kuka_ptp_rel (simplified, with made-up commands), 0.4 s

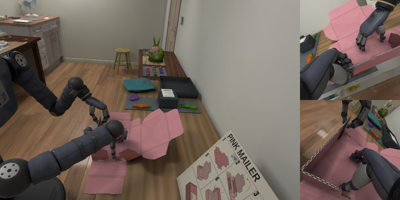R joints 71 23 -73 70 98 -66 -51, 589 -26 797, 2 1 -100, 1 100 1, 82, tips 15 -1 125, 21 96 125, 4 95 125, -13 96 122, -27 96 107. L joints 23 12 -20 127 16 -100 37, 494 100 843, 6 -27 -96, -100 -1 -6, 4, tips 14 -42 119, 21 -61 123, 4 -62 122, -12 -65 122, -28 -67 109. Torso joints 581. Base. Camera 670 -665 1428, 8 86 -50, 100 -4 8

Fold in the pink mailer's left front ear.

R: PTP_REL {A1 -0.05, A2 -0.04, A3 0.01, A4 -0.16, A5 0.04, A6 0.01, A7 -0.15}
R: GRIP(90.3)
R: SET_thumb({thumb_x 0.1, thumb_y -1.4, thumb_z -1.0})
R: SET_middle({middle_x 0.9, middle_y 0.8, middle_z -0.4})
L: PTP_REL {A1 0.07, A2 1.26, A3 -1.69, A4 0.35, A5 0.29, A6 0.60, A7 1.98}
L: GRIP(0.0)
L: SET_thumb({thumb_x 0.6, thumb_y -4.6, thumb_z -0.2})
L: SET_index({index_x -0.8, index_y 0.3, index_z 1.5})
L: SET_middle({middle_x 0.0, middle_y 3.1, middle_z 0.3})
L: SET_ring({ring_x 0.0, ring_y 4.5, ring_z 0.0})
L: SET_little({little_x -0.2, little_y 4.1, little_z 0.0})
